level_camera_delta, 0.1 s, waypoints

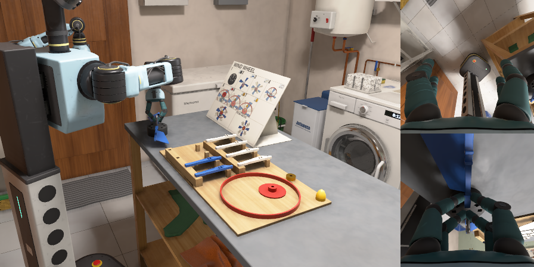R -189 501 1407, 8 94 -33, 99 -6 9, 6, tips 18 -10 130, 19 12 131, -19 3 129, -19 -7 129. L -553 338 1596, 0 100 0, 99 0 -12, 112, tips 19 66 131, 19 -66 131, -19 -66 131, -19 66 131. Base. Camera 553, 0 37 93, 100 0 0

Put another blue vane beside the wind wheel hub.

R500500500500500500496t500500500i500501500m500501500r500500500 L500500500500501499500 B500500499
